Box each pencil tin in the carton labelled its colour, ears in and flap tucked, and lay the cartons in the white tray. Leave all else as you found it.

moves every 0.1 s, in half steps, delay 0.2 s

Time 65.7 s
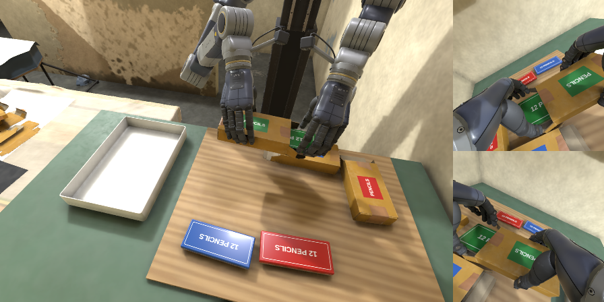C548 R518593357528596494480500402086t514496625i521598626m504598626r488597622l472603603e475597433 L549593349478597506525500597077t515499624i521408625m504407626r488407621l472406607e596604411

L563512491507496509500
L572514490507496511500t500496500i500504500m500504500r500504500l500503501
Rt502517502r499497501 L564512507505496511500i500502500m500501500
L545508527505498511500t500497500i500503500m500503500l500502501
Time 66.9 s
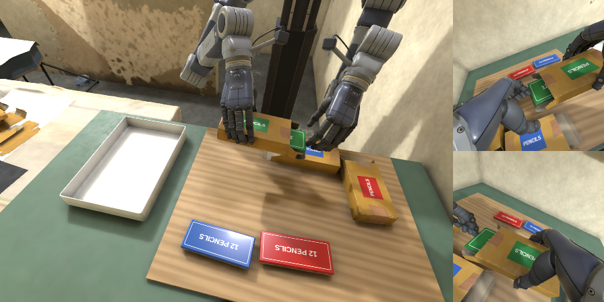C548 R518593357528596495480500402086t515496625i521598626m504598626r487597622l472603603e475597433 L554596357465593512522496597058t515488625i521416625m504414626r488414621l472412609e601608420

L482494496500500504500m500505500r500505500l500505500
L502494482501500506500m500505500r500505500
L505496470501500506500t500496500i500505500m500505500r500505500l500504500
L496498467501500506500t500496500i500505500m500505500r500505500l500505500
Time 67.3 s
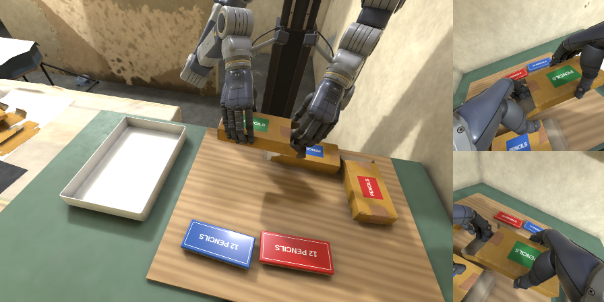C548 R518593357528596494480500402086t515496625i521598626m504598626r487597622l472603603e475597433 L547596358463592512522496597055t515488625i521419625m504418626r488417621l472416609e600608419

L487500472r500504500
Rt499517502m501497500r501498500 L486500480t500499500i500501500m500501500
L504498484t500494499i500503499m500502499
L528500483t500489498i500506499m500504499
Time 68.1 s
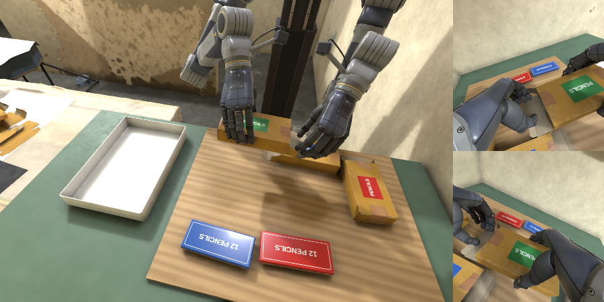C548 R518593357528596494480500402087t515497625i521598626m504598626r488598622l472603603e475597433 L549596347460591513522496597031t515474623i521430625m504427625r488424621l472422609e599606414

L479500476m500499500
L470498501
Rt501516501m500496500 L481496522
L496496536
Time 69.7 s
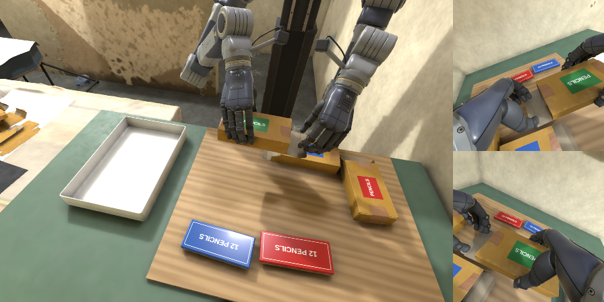C548 R518593357528596494480500402086t516497625i521598625m504598625r488597622l472603603e475597433 L553595351465593511522496598042t515482625i521424626m504425626r488424621l472422609e599606416

L510538505494500477500
L497536506496502481500
L498522504497502490500
Rt499516502i500489502r500498500 L500506502
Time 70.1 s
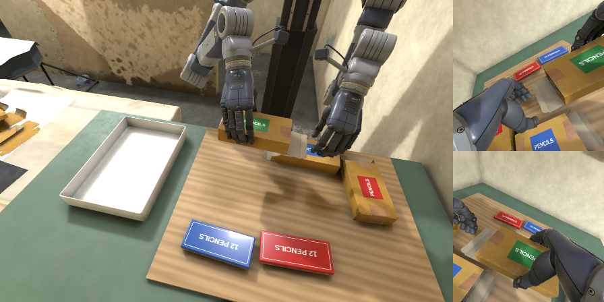C548 R518593357528596494480500402086t516497625i521599626m504598625r487598622l472603603e475597433 L560601352480598508521496598042t515482625i521424626m504425626r488424621l472422609e601608418

hold
hold
hold
hold
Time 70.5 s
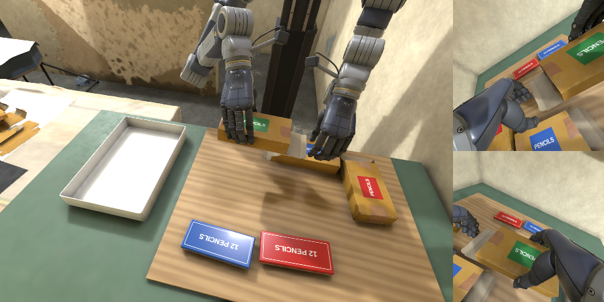C548 R518593357528596494480500402087t515497625i521599626m504598625r487598622l472603603e475597433 L560604352485599507522496597042t515482625i521424626m504425626r488424621l472422609e602608420

hold
L498494500
L494488499
L492490501500502498500
L492496503
L492498503
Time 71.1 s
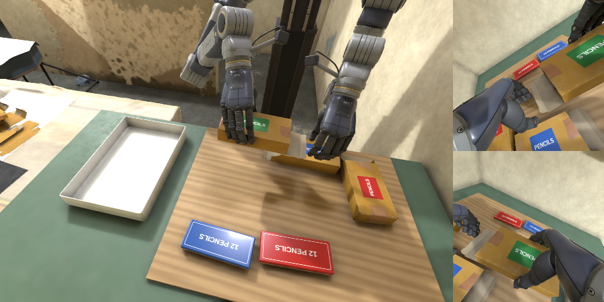C548 R518593357528596494480500402087t515496625i521598626m504598625r487598622l472603603e475597433 L559603352485599507522496597042t515482625i521424626m504425626r488424621l472422609e601608418

L492496503
L491496505
L491496505
L492496503
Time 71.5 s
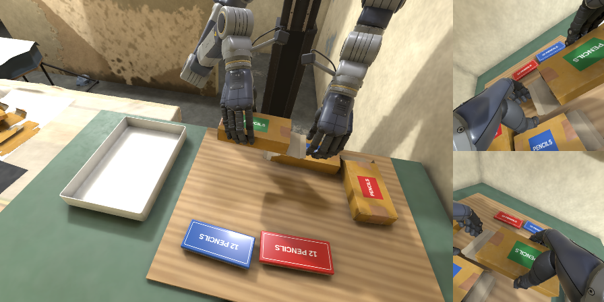C548 R518593357528596494480500402087t515496625i521598626m504598625r487598622l472603603e475597433 L557602352486599507523496597042t515482625i521425626m504425626r488424621l472422609e600607417

L494498503
hold
L500498502
hold
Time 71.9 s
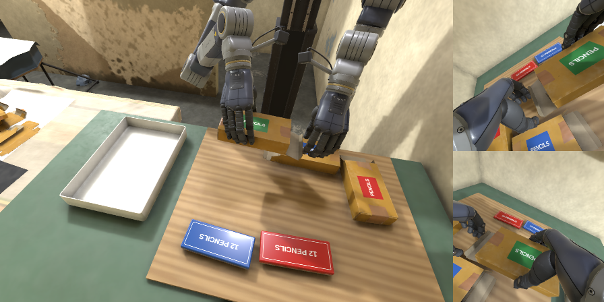C548 R518593357528596494480500402087t515496625i521598626m504598625r487598622l472603603e475597433 L555602352486599508523496597042t515482625i521425626m504425626r488424621l472422609e600607417

hold
L502500502
hold
hold
hold
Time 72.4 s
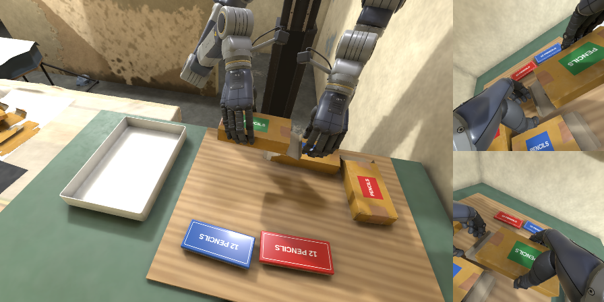C548 R518593357528596494480500402087t515496625i521598626m504598625r487598622l472603603e475597433 L555602352486599508523496597042t515482625i521425626m504425626r488424621l472422609e599607417

hold
L500498502
L498498502
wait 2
L502500502502500502500
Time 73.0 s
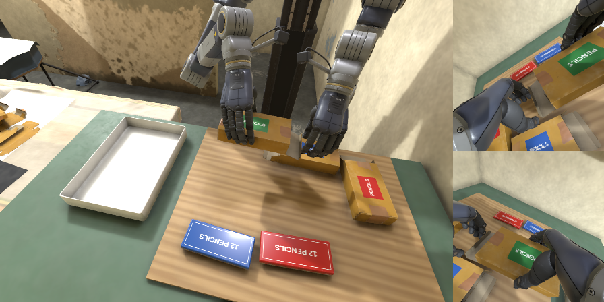C548 R518593357528596494480500402087t515496625i521598626m504598625r487598622l472603603e475597433 L554602352486599508523496597042t515482625i521425626m504425626r488424621l472422609e599607417

L506506503504498515500
L510512503505498525500
L512514501507498531500
L512516501506498533500
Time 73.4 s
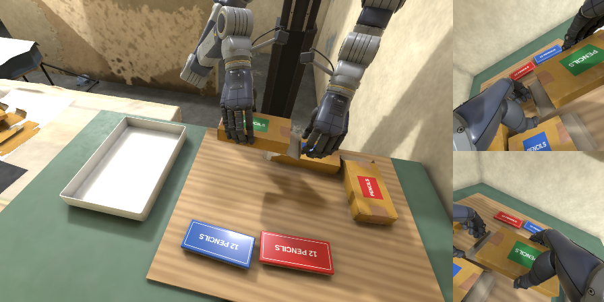C548 R518593357528596494480500402087t515496625i521598626m504598625r487598622l472603603e475597433 L555603353476597510523495597042t515482625i521425626m504425626r488424621l472422609e601608419

L508514501506498533500
L506512503508498533500
L504512502508498535500
L504512502508498535500
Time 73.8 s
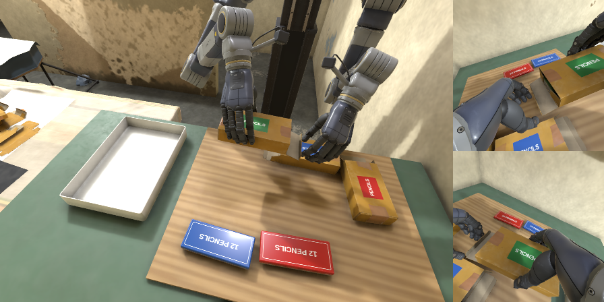C548 R518593357528596494480500402087t515496625i521598626m504598625r487598622l472603603e475597433 L555606353453587515522496597042t515482625i521425626m504425626r488424621l472422609e606610427

L500510502508498533500
L496508504506498533500
L494508503507498531500
L494504503507498529500
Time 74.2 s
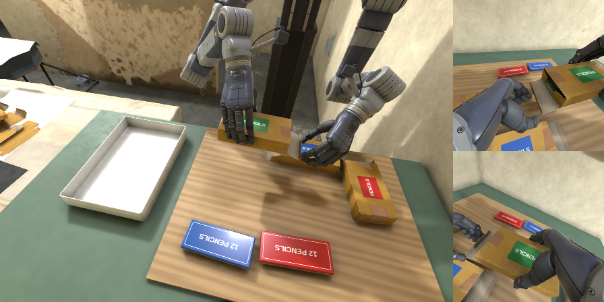C548 R518593357528596494480500402087t515496625i521598626m504598625r487598622l472603603e475597433 L554608353432571519522496597042t515482625i521425626m504425626r488424621l472422609e610612434

L498488502
L504474500500500502500
L502464500499500494500
L498464502497500488500
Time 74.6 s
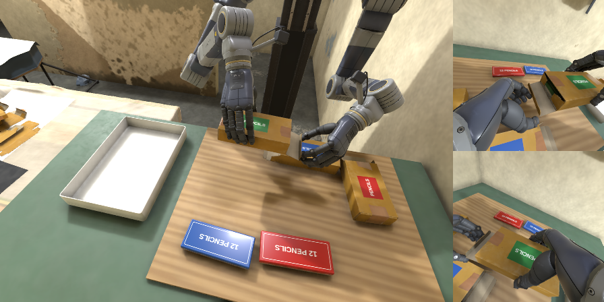C548 R518593357528596494480500402087t515496625i521598626m504598625r487598622l472603603e475597433 L553605353423561520522496597042t515482625i521425626m504425626r488424621l472422609e611612436

L490464503496502481500
Rt501515502r501497500 L483466504494502477500
L481470504493500475500
L481476506493500475500
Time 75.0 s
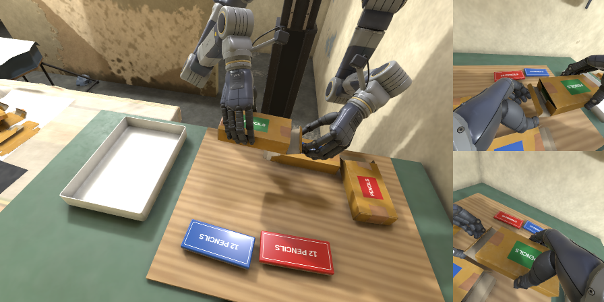C548 R518593357528596494480500402087t515496625i521598626m504598625r487597622l472603603e475597433 L552598353432571519522496597042t515482625i521425626m504425626r488424621l472422609e607611428

L483484506496502481500
L483490506498502486500
L483494506497500490500
L485496504497500494500
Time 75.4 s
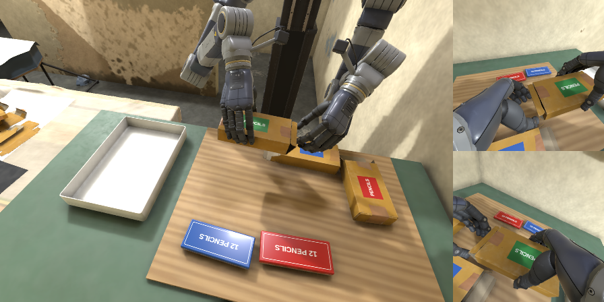C548 R518593357528596494480500402087t515496625i521598626m504598625r488597622l472603603e475597433 L548595354443580516522496597042t515482625i521425626m504425626r488424621l472422609e604609422

hold
L500498504500500498500
hold
hold
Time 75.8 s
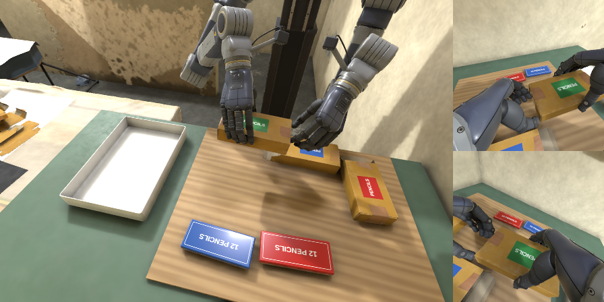C548 R517593357528596494480500402087t515496625i521598626m504598625r488597622l472603603e475597433 L546594354447583515522496598042t515482625i521425625m504425626r488424621l472422609e602608420

Li501500500
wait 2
R481502508 L521496496498502498500
R454506515 L541494490497506494500t500502500i501498500m500498500r500498500l500498500
R429510520498500498500 L554496484495514491500i500498500
R415514527498498498500 L555502480495524493500t500503500i499497500m500497500r500497500l500497500
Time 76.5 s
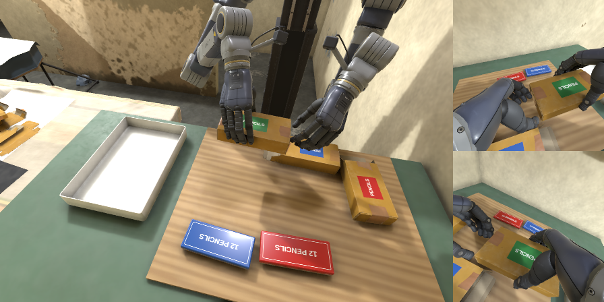C548 R514593358528596494480500402087t515496625i521598626m504598625r488597622l472603603e475598437 L549594353448584515523496597042t515482625i521424626m504425626r488424621l472422609e602608419

R406514528e498514558 L549508479494532495500t500504500i499496500m500496500r500496500l500496500
R404514528e497508550 L542510481494536495500i500497500m500497500r500497500
R406516528498498500500e497506544 L538510482494536497500t500505500i500495500m500495500r500495500l501496500
R406516528 L538512482494536497500i500498500m500497500r500497500
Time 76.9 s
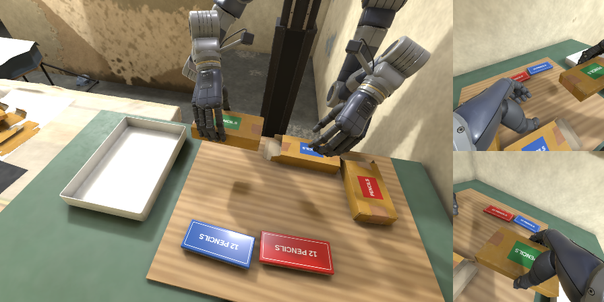C548 R498596362530595494480500402087t515496625i521598626m504598625r488597622l472603603e475601447 L559595350455587520538498592048t515485625i521421626m504421626r488421621l472419609e604607415

R406514528 L538512482494534497500t500506500i500495500m500494500r500495500l501497500
R406514528498500498500 L538510482494534497500t500504500i500497500m500497500r500497500l500497500
R407514526 L538510484494536497500t500506500i500494500m500494500r500494500l500496500
R407514526 L538510484494536497500
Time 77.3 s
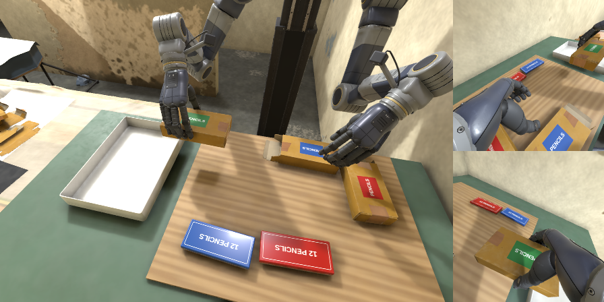C548 R474600369530595493482499402087t515496625i521598626m504598625r488597622l472603603e475602457 L569598345465589529564501576060t515491625i521416626m504415626r488415621l473414609e607603406

R408516528500498500500e476486517 L538510482494536497500t500506500i500494500m500494500r500494500l500495498
R408516528498498500500e472482515 L538510482494534497500i500495500m500495500r500495500l500495498
R406514528e471482511 L538512484494534497500t500506500i500494500m500494500r500494500l500494498
R410512528498500500500e469480507 L536512484492536497500t500505500i500495500m500495500r500495500
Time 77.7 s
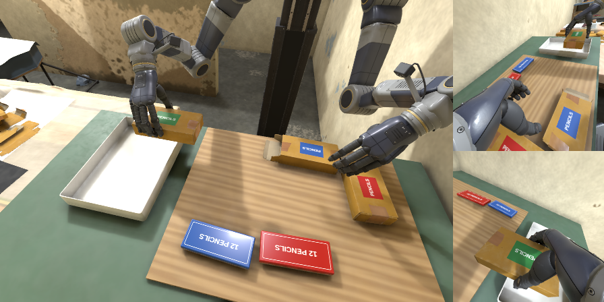C548 R455604373532595492482498402087t515496625i521598626m504598625r488597622l472603603e471600459 L576600342474591533581502558070t515496625i521411626m504410626r488410622l473410609e609600400

R425510522 L536510484492536497500t500506500i500495500m500495500r500495500l500496498e540474466
R446506516498500500500 L538510484494536497500t500505500i500495500m500495500r500495500l500495498e558472468
R473502511 L540512482494534497500t500505500i500495500m500495500r500495500e558468470
L540512484494534499500t500505499i500495500m500495500r500495500l500495498e551464471
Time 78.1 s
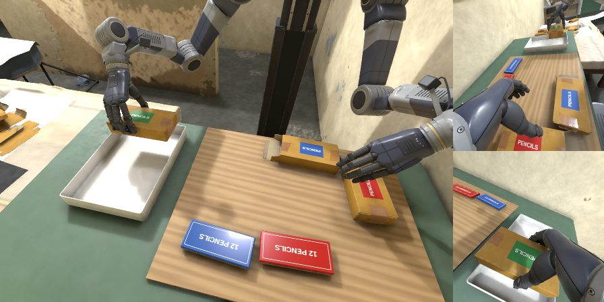C548 R436607378532594491483497402087t515496625i521598626m504598625r488597622l472603603e465596461 L584603338485593534594503534084t515503625i521404626m504404626r487403622l473404606e615595392

L540510484494534499500i500496499m500496499r500496500e547462471
L538510484494534497500t500505499i500497499m500495500r500495500l500497498e541460470
L536510486494534497500i500496499m500496500l499497498e533458471
L532508487494530497500e527458477
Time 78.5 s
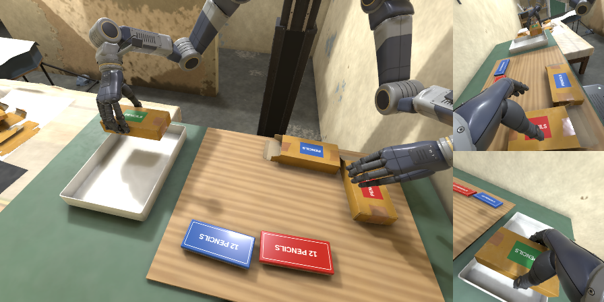C548 R432608380532594491483496402087t515496625i521598626m504598625r488597622l472603603e464595461 L593606334495594533600502507096t515509624i521398625m504398626r487397622l472399604e627587386

L521504494496516500500
L508502499498504500500
hold
Rr499497501 L500498502
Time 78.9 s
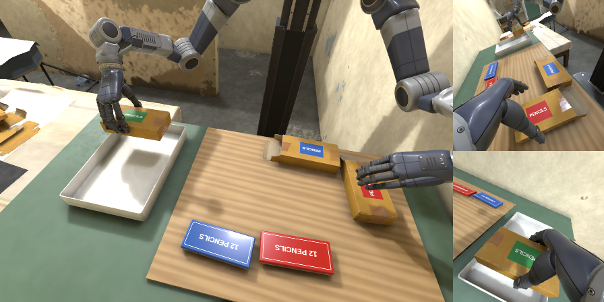C548 R432608379532594491483496402087t515496625i521598626m504598625r488597622l472603603e464595461 L600608331503596529599500487096t515512623i521394624m504394626r487393622l472399604e633580381

hold
R502498500500498500500
R506508503
R511526505500502500500r500499500
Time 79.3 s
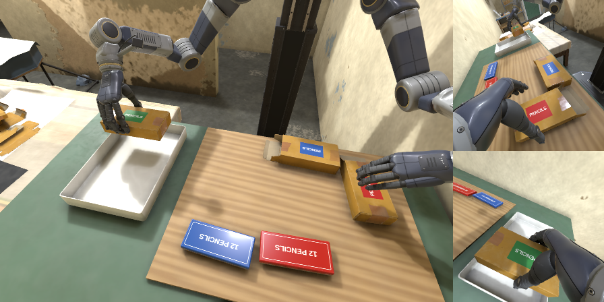C548 R432608380532594491483496402087t515496625i521598626m504598625r487597622l472603603e464595461 L600608331504596529599500487096t515512623i521394624m504394626r487393622l472399604e633580381

R513542507
R511552505
R508556503
R504554502
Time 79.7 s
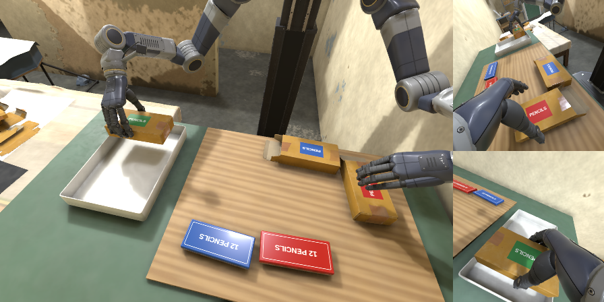C548 R434613380532594491482497402087t515496625i521598626m504598625r487597622l472603603e468598462 L600608331504596529599500487096t515512623i521394624m504394626r487393622l472399604e633580381

R502544502
R500532502
R502520502t500507501i500495501m500498500
Rt500501500i500499500m500499500r500500501
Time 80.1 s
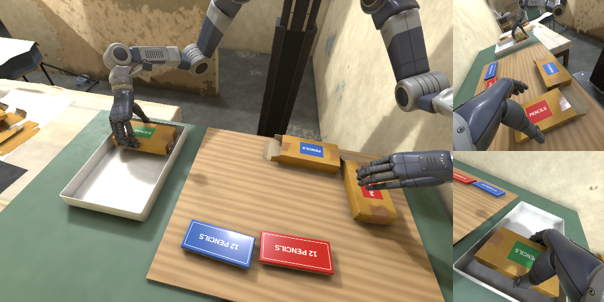C548 R435625380532594491482497402087t515496625i521598626m504598625r487597622l472603603e473601462 L600608331504596529599500487096t515512623i521394624m504394626r487393622l472399604e633580381

Rt500499500i500502500m500502500r500502500
Rt500498500i500503500m500503500r500503500
Rt500497500i500503500m500504500r500504500
Rt500496499i500503499m500507500r500506500
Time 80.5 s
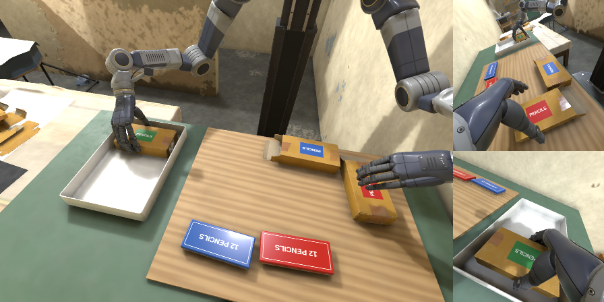C548 R435628380532594491482497402091t515493624i521601625m504599625r487599623l472603603e474602463 L600608331504596529599500487096t515512623i521394624m504394626r487393622l472398604e633580381

Rt500496499i500503499r500506499l500501500
Rt500497499
Rt500497499i500503499
Rt500499500
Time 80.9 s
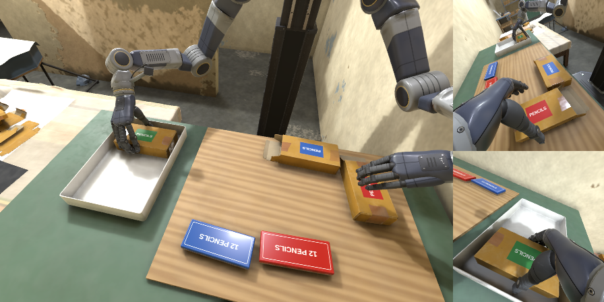C548 R435628380532594491482496402096t515489623i521604625m504605626r487605622l472604603e473602463 L600608331504596529599500487096t515512623i521394624m504394626r487393622l472398604e633580381

Rt500501500i499500500l499502499
Ri500499500
Rl499502499
hold
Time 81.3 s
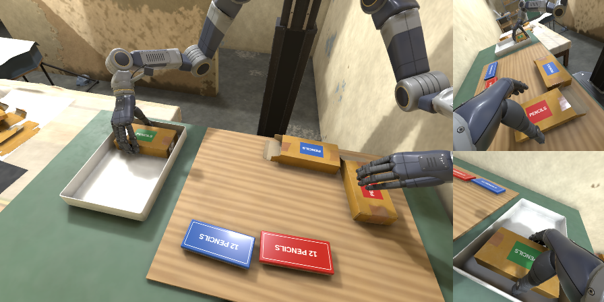C548 R435628380532594491482497402096t515488623i521606624m504606626r487606622l472604603e474602463 L600608331504596529599500487096t515512623i521394624m504394626r487393622l472398604e633580381

hold
hold
R500474502 L502512502
R500448502 L502526502
R502426500e470480501 L502530504
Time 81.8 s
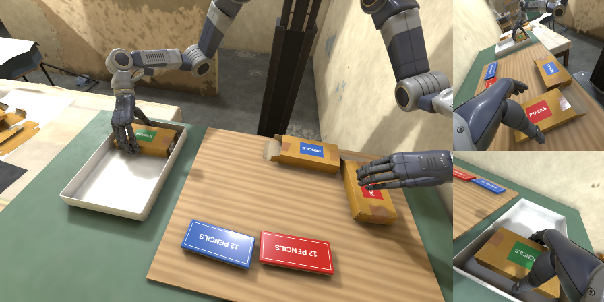C548 R435628380532594491482497402096t515488623i521605624m504606626r487606622l472605602e474602463 L600608331504596529599500487096t515512623i521394624m504394626r487393622l472398603e633580381

R509416495502500500500l500499500 L502528504
R526426479 L502516502
R549448457m500499500l500499500 L502504502
R567472443 Ll500498499
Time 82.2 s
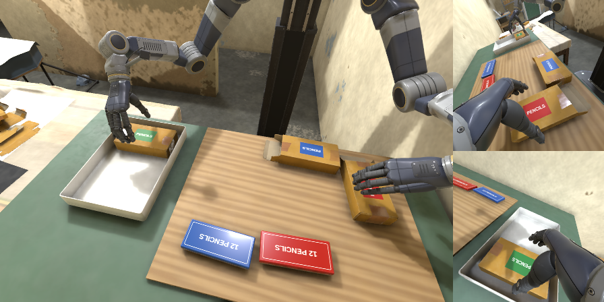C548 R435613380532594491482497402096t515488623i521605624m504606626r487606622l472605602e468598462 L600614331504596529599500487096t515512623i521394624m504394626r487393622l472398603e632581383

R575490436500500502500t500501501i500499501r500499500l500500501
R578498432m500499500
R576498432502498502500m500499500e498496466
R576498434r500499500e494492463
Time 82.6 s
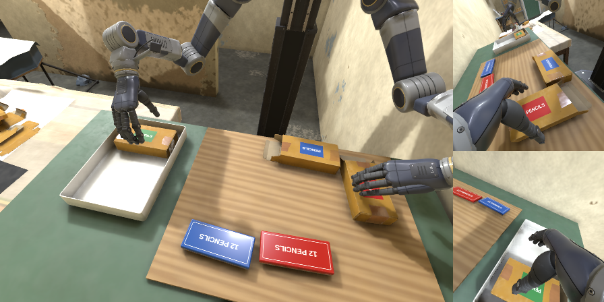C548 R448606368531595492482498402096t515488623i521606624m504606625r487606622l472604602e468598456 L600615331504596529599500487096t515512623i521394624m504394626r487393622l472397603e632582383

R576498434500500502500t500501500i500499500m500499500l500499501
R576498434500500502500
R576498434i500499500m500499500r500499500
R576498434500500502500m500499500
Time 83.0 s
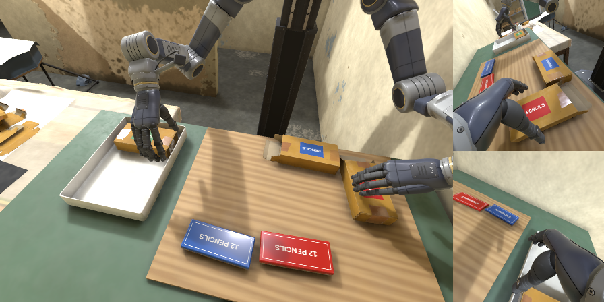C548 R465606353530595493483499401096t515489623i521604625m504605625r487605622l472604603e468597448 L600615331504596529599500487096t515512623i521394624m504394626r487393622l472396602e632582383

R576498434t500501501m500499500
R576496434500500502500m500499500
R576496434500498502500i500499501m500499500r500499500l499500500e505472438
R574498434m500499500l499500500
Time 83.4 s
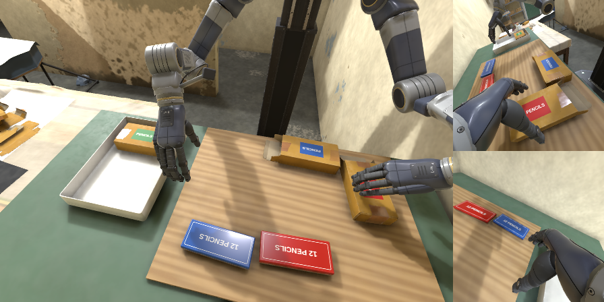C548 R482606338529596494483499401096t515490623i521603625m504604625r487604622l472602604e469594436 L600615331504596529599500487096t515512623i521394624m504394626r487393622l472396602e632582383

R574498434500500502500t500501501m500499500r500499500l500499500
R576498434m500499500l500501500
R576496434500500502500t500502500m501500500r500499500
R573496436t500506502i500498501m500499500l500502499
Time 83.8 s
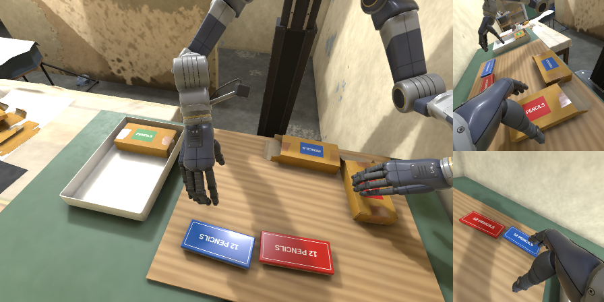C548 R501606321528596496485500401096t515491624i521602625m504603625r487603622l472599605e474586418 L600615331504596529599500487096t515512623i521394624m504394626r487393622l472396602e632582383

R573496436t500501500i500499500m500498500r500499500
R574498434500500502500t500504501i500498500r500499500e549452435
R571502435t500498499i500501499e555448438
R560518444t500501501i500504499l500499500
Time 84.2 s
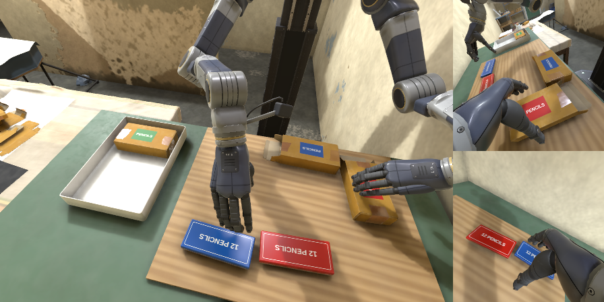C548 R516606308527596496485501401091t515495625i521600626m504602625r487602622l472601604e481580407 L600615331504596529599500487096t515512623i521394624m504394626r487393622l472396602e632582383

R547538459498500502500t500507501i500502499m500498500
R524550479t500514503i500498501m500496501
R504550496t500515502i500494501m500495500
R496532504t499494499i500502499m500501500
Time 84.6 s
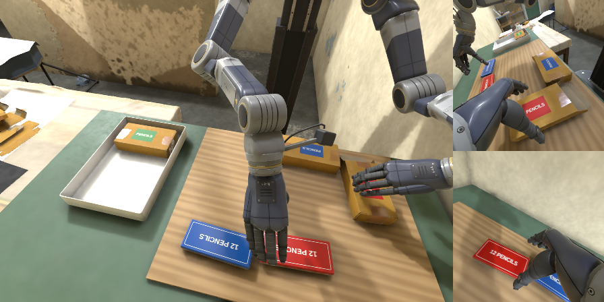C548 R530610295526597497485501401089t515496625i521599626m504600625r487601621l472600604e493571397 L600615331504596529599500487096t515512623i521394624m504394626r487393622l472396602e632582383

Rt499487497l500498501
R498500504500500500500m500504500
hold
Ri500501500
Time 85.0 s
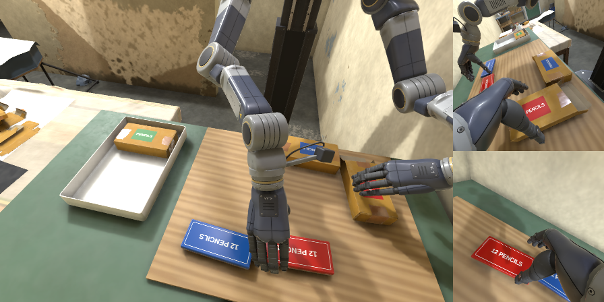C548 R531617294525597496485500401084t515500626i521598626m504599626r487601622l472600604e495573397 L600615331504596529599500487096t515512623i521394624m504394626r487393622l472396602e632582383

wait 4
L498498504
hold
hold
hold
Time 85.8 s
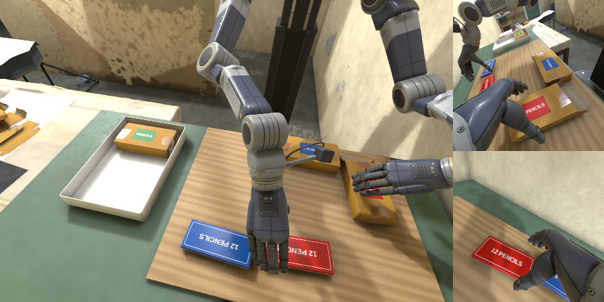C548 R531617294525597497485500401091t515494624i521600626m504600626r487601622l472598605e495573397 L600615331504596529599500487096t515512623i521394624m504394626r487393622l472396602e632582383

R503518508500502500500t500502500r500496500 L492514503
R507538513t501508502i500497501m500499500 L487532505
R507544511498502500500t500502500i500499500m500500499r500497500 L491542505
R501540506t500506501i500497501m500498500r500497500l500498502 L498544504t500493501i500508501m500504499r500504500l500503502
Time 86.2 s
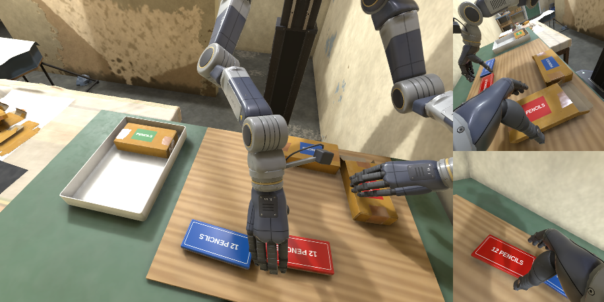C548 R531622295525597497484501401089t515496625i521600626m504600626r487598621l472598605e496575398 L599618331504596529599500487096t515512623i521394624m504394626r487393622l472396602e632583384

R500532504t500498499i500499499m500497500r500496500l500490504 L500542502t500485501i500516501m500512499r500512500l500509505
R500526502t500507499i500491499m500489500r500488500l500485504 L500534502i500515501m500512500r500512500
R500514502t500507499i500491499m500488500r500488500 L498520502t500499501i500500501m500512500r500512500l500501500
Rt500509500i500490500m500488500r500488500l500493501 L500516504500500498500t498490505i499503501m500499500r500501500
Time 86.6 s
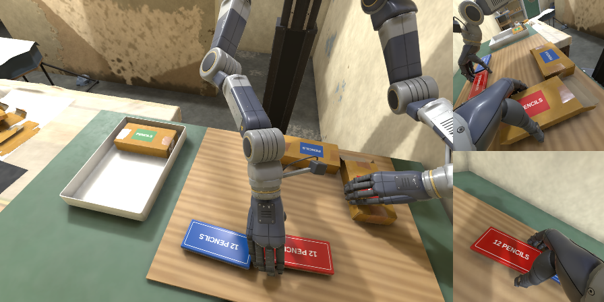C548 R532629296525597496484500401081t515500625i521595626m504596625r487593621l472589609e498577399 L598626331503596529599501486094t517511621i522402625m504402625r487402622l473399604e631584384

Rt500510500i500488500m500488500r500495500l500496500 L502514504i499504501m500499501r500501500l499498499
Rt500504500i500498500m500501500r500499500l500503500 Lt497488504l500501501
Rt500512500i500498500m500501500r500499500 L502506504t496492502m500501501
Rt501519499i500496500m500500499r500498500 L502504504i500505501m500501500l500501500
